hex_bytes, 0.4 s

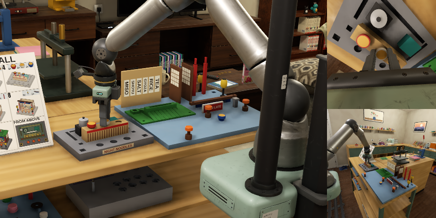R -162 625 1548, 0 100 0, 18 0 98, 26. Base. Camera 701, 1 35 94, 100 -4 0

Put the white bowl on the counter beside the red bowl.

7FF8007FF800800800FFF800800800
